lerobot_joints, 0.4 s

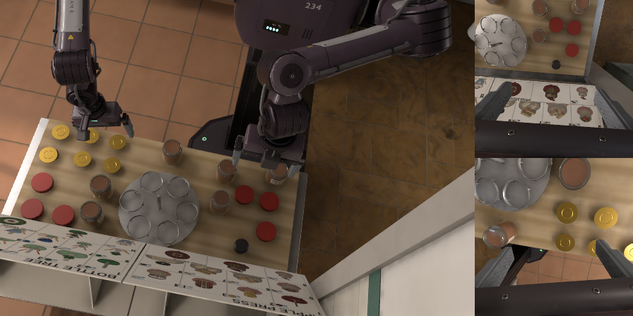R joints 87 85 -97 105 -77 7 99, 390 -409 1068, -1 18 -98, 18 -97 -18, 110. L joints 131 0 -114 71 -83 46 154, 512 -11 1325, 0 0 -100, 0 100 0, 110. Torso joints 904. Base. Camera 953 -112 2227, -44 4 -90, -17 98 13
{"right_j1.pos": 86.8, "right_j2.pos": 85.3, "right_j3.pos": -97.0, "right_j4.pos": 104.5, "right_j5.pos": -77.3, "right_j6.pos": 7.1, "right_j7.pos": 98.5, "right_grip.pos": 100, "left_j1.pos": 131.1, "left_j2.pos": 0.1, "left_j3.pos": -114.5, "left_j4.pos": 71.0, "left_j5.pos": -83.4, "left_j6.pos": 46.2, "left_j7.pos": 154.3, "left_grip.pos": 100, "t1.pos": 904.0, "forward.pos": 0.0, "left.pos": 0.0, "turn_left.pos": 0.0}

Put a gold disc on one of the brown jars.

{"right_j1.pos": 105.1, "right_j2.pos": 79.5, "right_j3.pos": -116.6, "right_j4.pos": 104.9, "right_j5.pos": -77.0, "right_j6.pos": 3.4, "right_j7.pos": 97.9, "right_grip.pos": 100, "left_j1.pos": 131.7, "left_j2.pos": -0.1, "left_j3.pos": -114.9, "left_j4.pos": 70.9, "left_j5.pos": -83.1, "left_j6.pos": 46.9, "left_j7.pos": 154.4, "left_grip.pos": 100, "t1.pos": 901.9, "forward.pos": 0.1, "left.pos": -0.1, "turn_left.pos": 0.0}
